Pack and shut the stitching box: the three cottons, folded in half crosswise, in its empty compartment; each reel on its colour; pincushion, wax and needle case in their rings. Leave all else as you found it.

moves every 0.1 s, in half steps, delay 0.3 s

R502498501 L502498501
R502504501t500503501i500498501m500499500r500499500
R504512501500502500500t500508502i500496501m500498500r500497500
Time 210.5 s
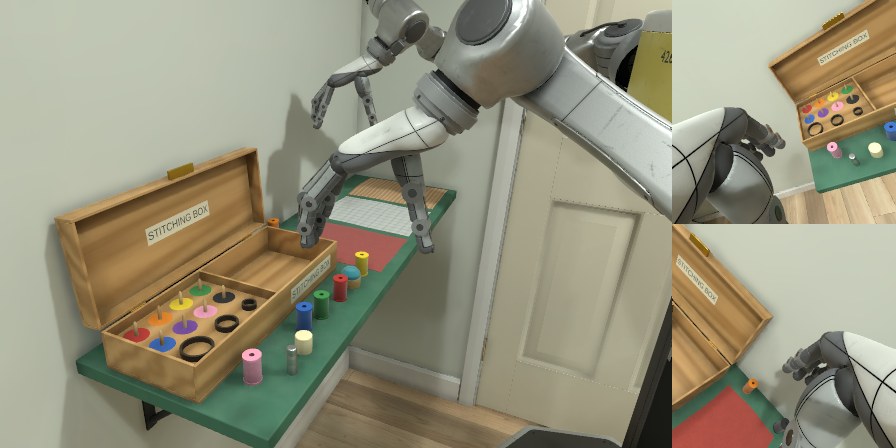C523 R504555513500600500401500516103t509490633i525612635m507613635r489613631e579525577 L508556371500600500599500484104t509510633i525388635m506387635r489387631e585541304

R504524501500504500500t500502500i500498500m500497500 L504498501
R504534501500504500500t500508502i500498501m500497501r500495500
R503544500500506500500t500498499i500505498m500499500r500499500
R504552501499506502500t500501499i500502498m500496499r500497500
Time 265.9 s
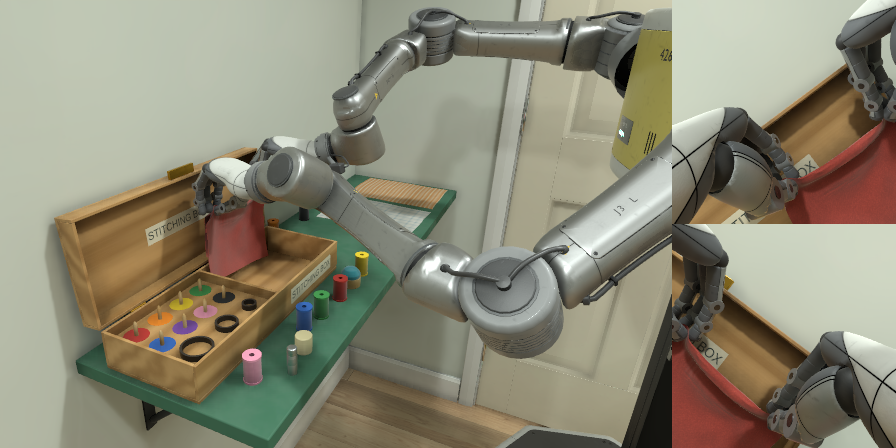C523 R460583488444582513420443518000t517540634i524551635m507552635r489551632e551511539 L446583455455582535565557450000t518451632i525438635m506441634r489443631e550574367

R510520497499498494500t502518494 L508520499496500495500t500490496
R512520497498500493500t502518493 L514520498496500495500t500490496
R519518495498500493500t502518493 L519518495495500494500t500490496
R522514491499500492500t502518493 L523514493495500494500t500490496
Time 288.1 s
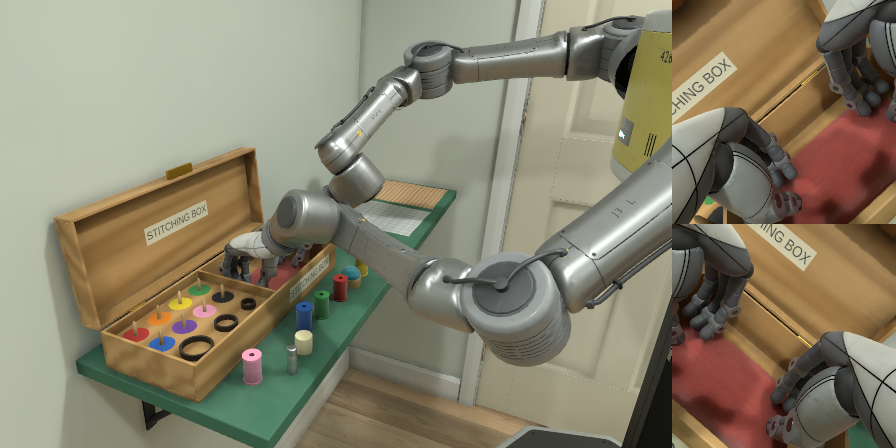C523 R475619478483598504405483527015t516534635i525566636m507566636r489566631e550528531 L460619449486599510581517444016t516466634i524434635m506434635r489433632e551576367

R495500504498500496500t499496500i500502500m500502500r500501500 L496500505498500496500t499506500i500497500m500497500r500497500
R495500504499500494500t499494500i500504500m500504500r500504500 L496500505496500495500t499508500i500495500m500495500r500495500
R493500502498500493500t499497500i500502500m500502500r500502500 L496500505495500494500t499506500r500497500
R493502502497500490500t499494500i500505500m500505500r500505500 L496500505493500492500t499508500i500495500m500495500r500495500
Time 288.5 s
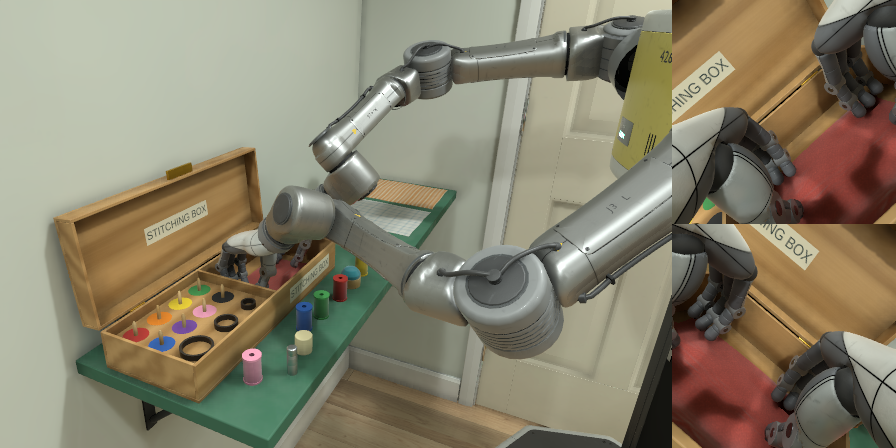C523 R473619479486599504405486527024t515529635i525569635m507569636r489569632e550527531 L459619450489599508582514444027t515473634i524430635m506429635r489429632e549574369

R496502502497500488500t499493500i500506500m500506500r500506500 L496500505493500490500
R499502502495500486500 L498502503491500488500
R499502502495500486500t499494500 L500502503491500488500
R500502503497500490500t499496500 L502500501493500492500t500501500
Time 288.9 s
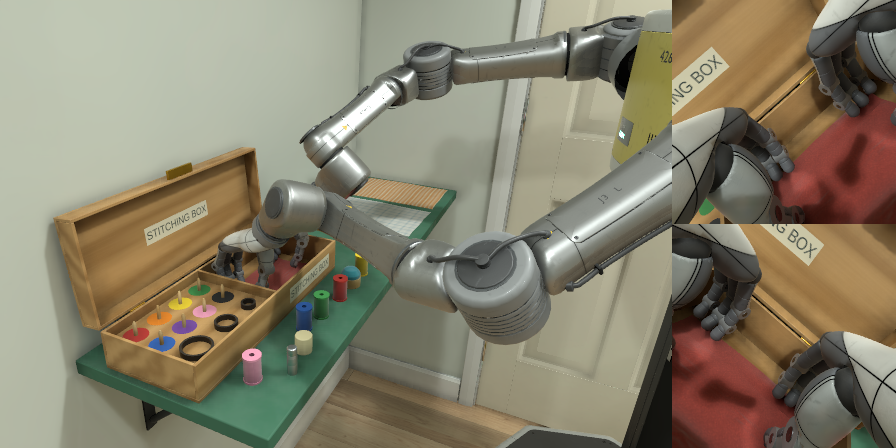C523 R472619479494600502404493528034t514524634i525574635m507574636r489575632e549528530 L458619451495600504582506444039t514479634i525424635m506424635r489423632e545571373

R502500501t500498500 L502498501496500495500t500501501
R503500500500500497500m500501500 Lt500495500i500501500m500501500r500502500
Rt500505500i500498500m500499500r500498500 Lt501487498i500505499m500503499r500505500
Rt501511498i500495499m500497499r500494500 Lt502481496i499509498m500505499r500505500
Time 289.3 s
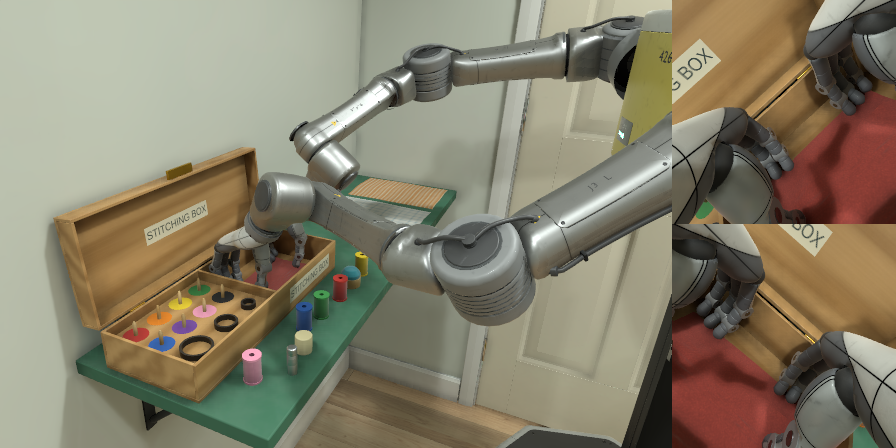C523 R472620479501600500404501528041t513519634i525577635m507576635r489577632e549529530 L458620451502600499582498443041t513481634i525423635m506423635r489423632e543568376

Rt501515497i500492498m500496499 Lt500501501i500498501m500499501r500498500
Rt501512498m500496499r500495500 Lm500496501r500495500
Rt499495502i500506501m500504501r500505500
L503500500i501496500
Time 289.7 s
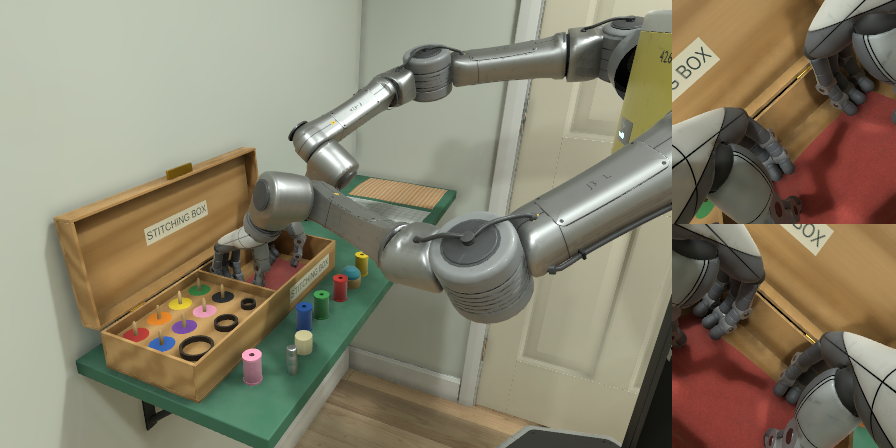C523 R472620479502600499404502528027t515530633i525572634m507574634r489572632e549529530 L458620451502600499582498443023t516467632i524429634m506427634r489427632e543568376

R502500501i500506501m500506501 L503502500i501496500
R502504501t499496500i500503501m500504501
Rt499497500 L502502501
Rt499497500i501503501
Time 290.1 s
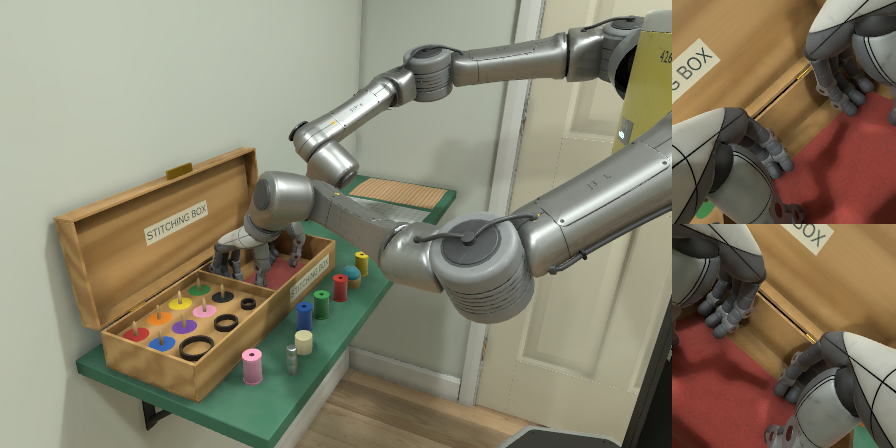C523 R472620479502600499404502528033t515526634i524575635m507577635r489577632e549529530 L458620451502600499582498443036t514475635i525424635m507423635r489422632e543568376

Ri501504501m500502501
Rt500498500 Lt500500499i500498501
hold
Rt500501500i501504500 Lm500501501
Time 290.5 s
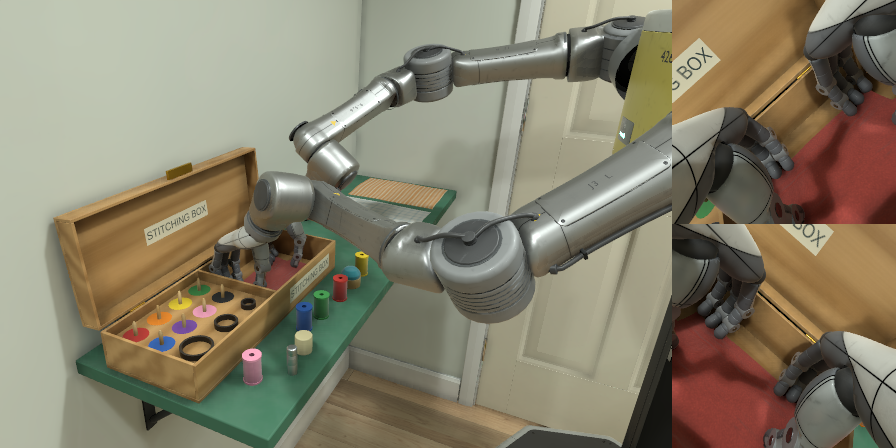C523 R472620479501600499404501528037t514523634i525576635m507578635r489577632e550529529 L458620451502600499582498443036t514475634i525423635m507423635r489422632e543568376

R502504501
Ri501504500m500501501 Li501497501
Rt500501500i500503501r500499500 L503504500t500501501i501499501m500501500r500501500
R502502501t500501500i500501500m500501500r500498500 L502504501t500498501i500501500m500502500r500502500
R499502502t501508499i499496500m500498500r500496500 L500504503t500496500i500503499m500503499r500506500
R498504503t501514497i499493499m500496499r500496500 L498502503t500499500m500501500
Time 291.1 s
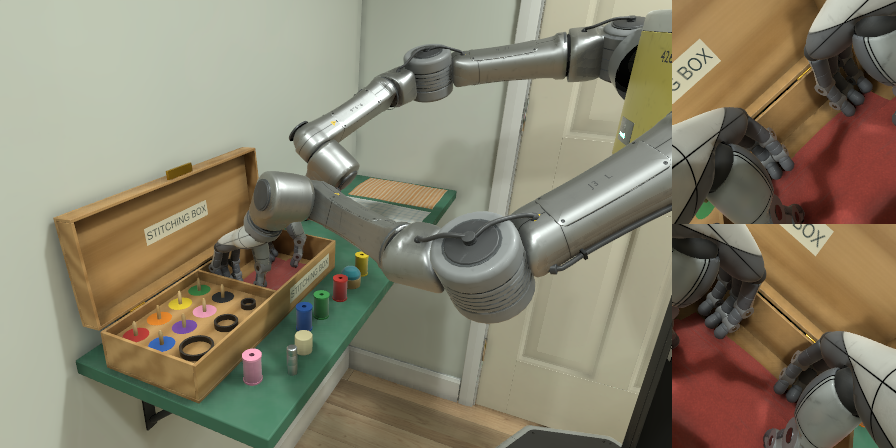C523 R472620479501600499404501528037t514524634i525578635m507578635r489577632e549529529 L458620451501600499582498443036t514476634i525423636m507423636r489422632e543568376

R498502503t501517496i499491498m500495499 L498502503t500497500i500503500m500503500r500502500
R499502502t501513497i499492498m500495499r500497500 Lt501496500i500503500m500503500r500501500
R497502500t500507498r500497500 L499502502t500495499i500501500m500501500r500503500
R497500500t498488503i501506502m500503501r500499500 L498502503t501488497i500505499m500503499r500505500
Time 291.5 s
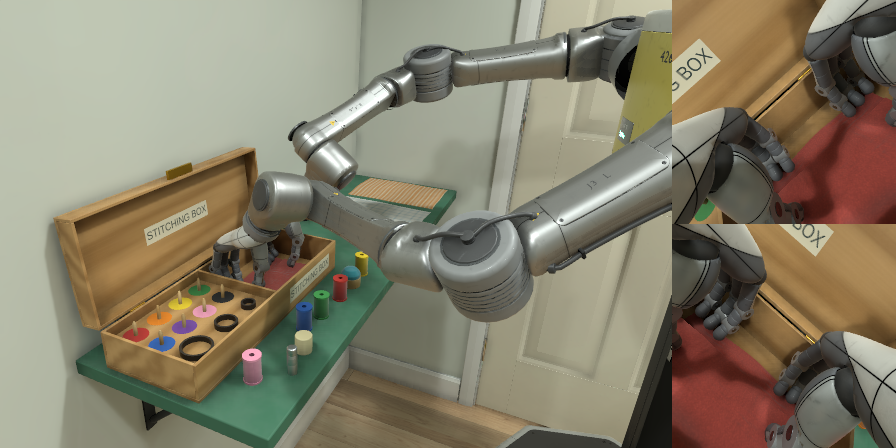C523 R471620479501600499404502527022t516535632i524573635m507574635r489573632e549529529 L458620451502600499582498443031t515474634i525426635m507426635r489428632e542567377

R499500502t498490504i501504502m500500502r500498500 L498500503t501483495i499508498m500504499
R499500502t499494503i501501502m500498502r500497500 L499500504t501486496m500504499
R499502502 L498500503t500492498i499505499m500503499r500502500
R499502502i500497501m500497501 L499500504t499496500m500503500r500502500
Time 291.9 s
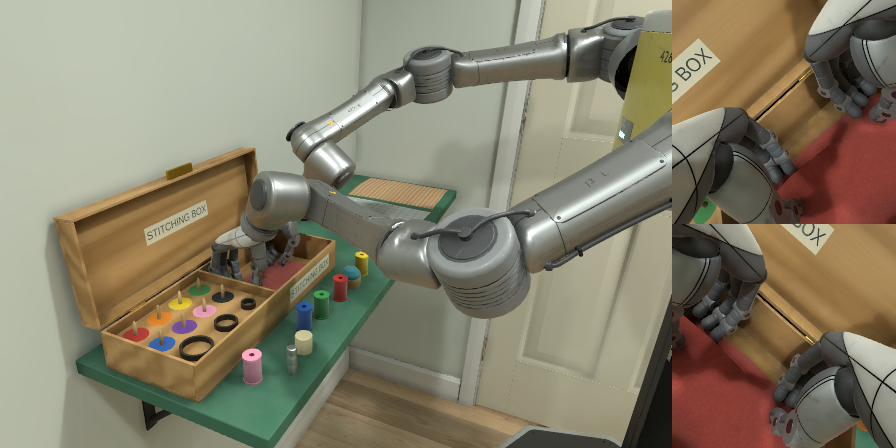C523 R470620479501600499404502527017t516537632i524569634m506571634r489570632e549530529 L457620452502600499582498443018t516465633i525431634m507430634r489432632e542567378

Rt500506499i500499500m500499500r500497500 L500500503t499497500i500502500r500502500
Rt501513497i499495499m500497499r500496500 Lt499497499i500503500m500502500r500503500
Rt501515496i499494498m500496499r500496500 Lt499496499i500504500m500503500r500503500
Rt500508497i500496498m500497499 Lt499497499r500503500
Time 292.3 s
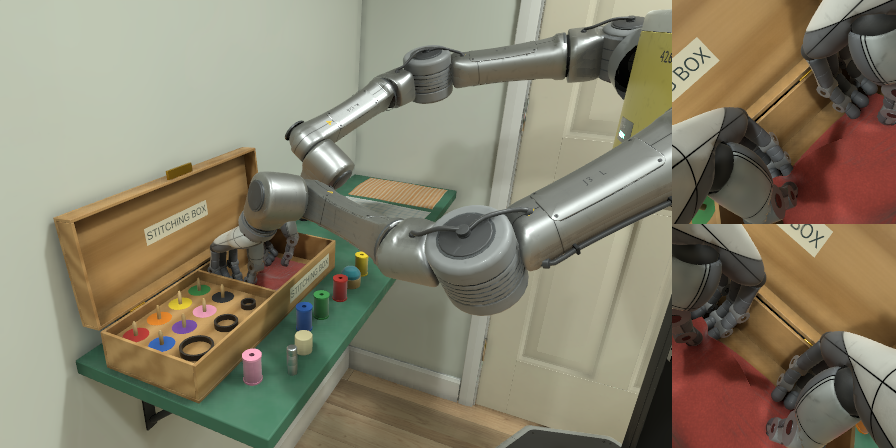C523 R469620480501600499404501527016t516535634i525566635m506567635r489567632e549530529 L456620452503600499582498443001t518454630i524437633m507435633r489434632e542567379

Rt498490503i501504501m500501501r500501500 Lt499499500i500502500
Rt498487504m500503502r500504500 Lt499502501i501500500m500501500r500502500
Rm500504502 Lt499502501i500499500
Rt499493501i501503501 Lt499504502m500500501r500502500
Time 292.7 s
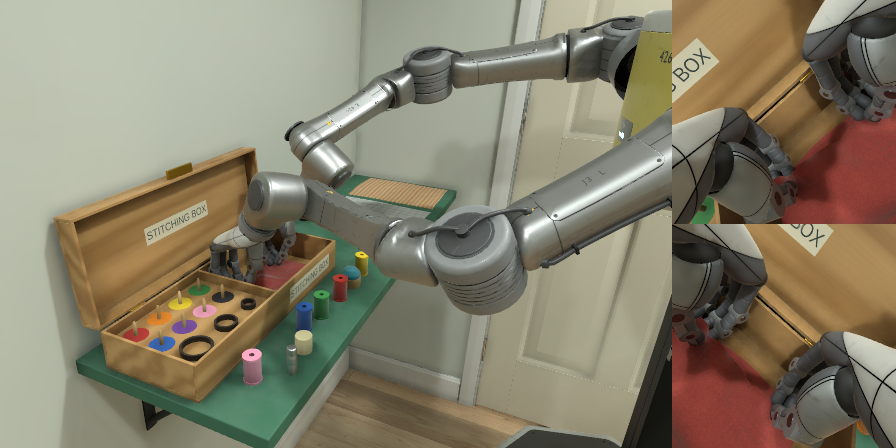C523 R469620480501600499404502527000t518547631i524562633m506564634r489563632e549530529 L456620452502600500582498443000t518453630i524439634m507437634r489438632e542567379

R503502500t499493501 Lt499505502i500498501m500499501
Rt499493501i500502501m500503501 Li501498501
Ri500503501 Lt499504501i501498501
hold
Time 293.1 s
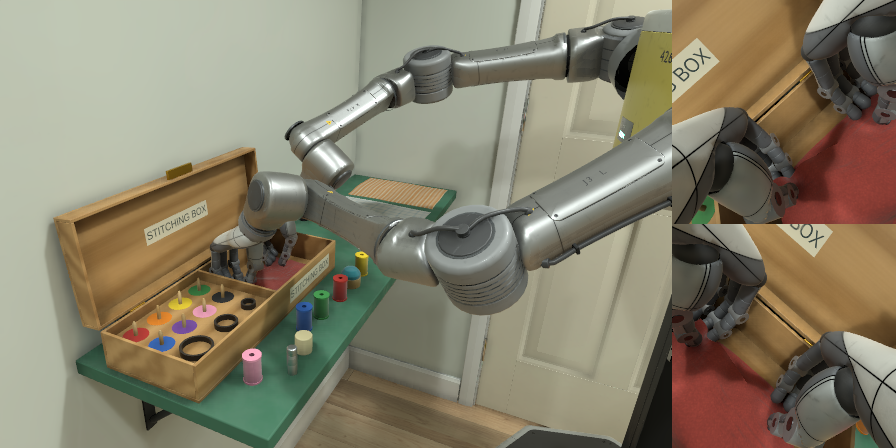C523 R469620480501600499404502527011t516537634i525565635m506566635r489567632e549530529 L456620452502600500582498443002t518457632i524439634m507438634r489440632e542567379

Lt499503501i500498501
Lt499503501
Lm500499501
Ri500503501 Lr500501500
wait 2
Rt500498501m501502501
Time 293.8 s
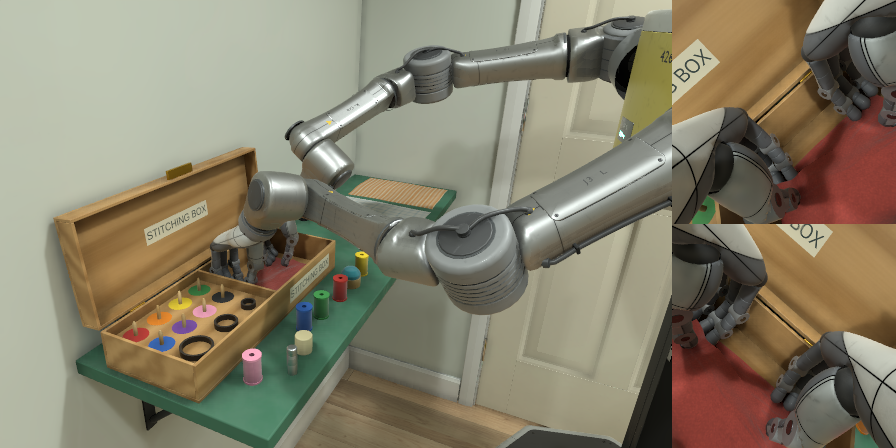C523 R469620480501600499404502527016t516534635i524566635m507567635r489567632e549530529 L456620452502600500582498443007t517460633i524438635m507437635r489441632e542566379

Ri501503501
Rt500499501
R502502501502502497500 L503500500499498502500t499502501i500498501r500499500
R500502500502502494500m500501501 L503500500499498504500t499504501i500497501m500498501r500495500
Li500496500m500497500r500493500
Rt500499500m499501501 Lt499504500m500497500r500493500
R502498501500500500500 L503498500500500500500t499504500i501497500m500497500
Li501499500
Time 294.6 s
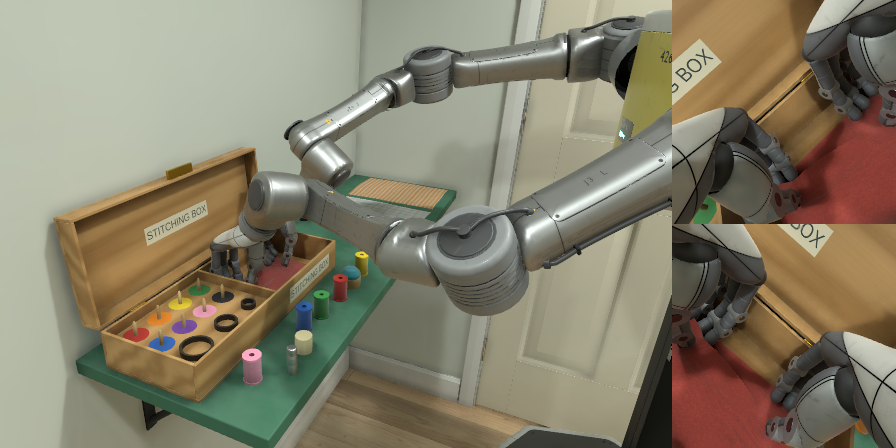C523 R469620480503600498404503527016t516534635i525566636m507567636r489567632e549530529 L456620452501600500582499443009t516462634i524436635m507436635r489438632e542567378

Rt500501499m500501500 Lt499503501
Ri500501500
hold
Ri499500500m500499500
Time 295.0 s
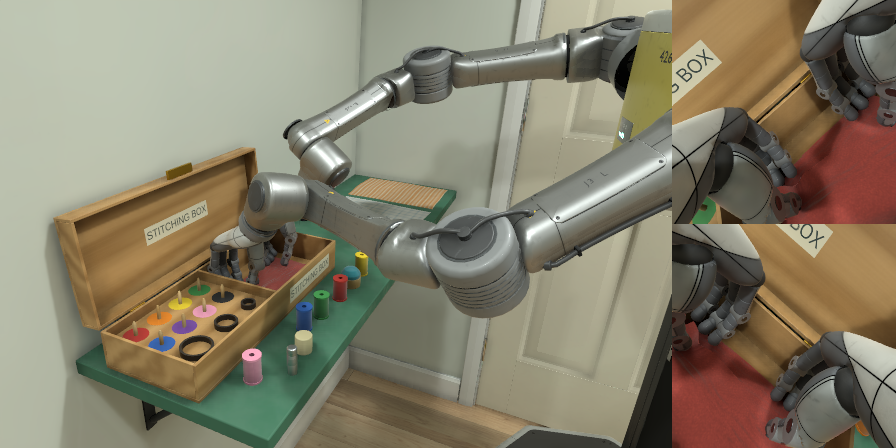C523 R469620480503600498404503527017t516533635i525568636m506567636r489567632e549530529 L456620452502600501582499443016t516465634i525433635m507433635r489433632e542567378

Rt500499500i500501499m500501499r500502500
R503500500t499495500i500505499m500505499r500505500
R503502500t499492500i500509500m500508500r500508500
Rt498491500i500510500m500512500r500510500 Lt500501500
Ri500509501m501512501
